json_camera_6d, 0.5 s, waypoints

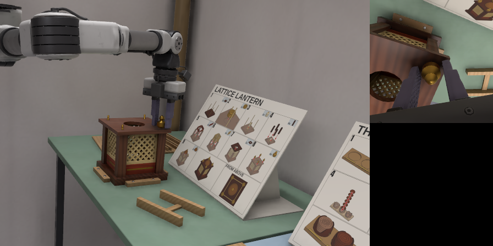R -66 -1 1149, -9 97 21, 87 18 -46, 33. Base. Camera 420, 9 -97 -22
{"arm": {"position": [-0.066, -0.001, 1.149], "rotation": [0.481, -0.145, 0.865, 0.872, 0.179, -0.456], "gripper": 0.033}, "base": [0.000, 0.000, 0.000]}

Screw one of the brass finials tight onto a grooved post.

{"arm": {"position": [-0.066, -0.001, 1.149], "rotation": [-0.614, -0.222, 0.758, 0.784, -0.060, 0.618], "gripper": 0.033}, "base": [0.000, 0.000, 0.000]}
